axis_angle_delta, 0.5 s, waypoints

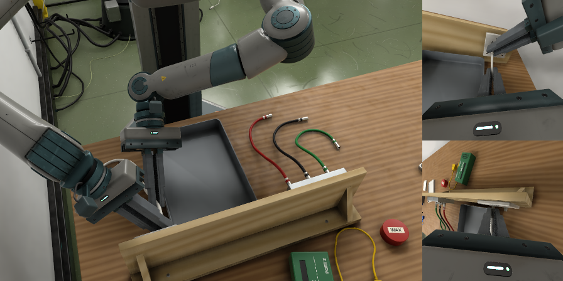R 743 -172 884, 28 56 -78, 4 -82 -57, 11. L 670 -175 861, 86 -13 -49, 5 -94 35, 6. Base. Camera 1097 -172 1578, -61 17 -77, 27 96 0

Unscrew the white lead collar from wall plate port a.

right position: 0.0 0.4 0.2; rotation: -1.00 -0.06 0.00 51.3; gripper: 0.7
left position: 0.1 0.0 0.0; rotation: -0.22 0.39 0.90 0.2; gripper: 0.0
base: 0.0 0.0 0.0
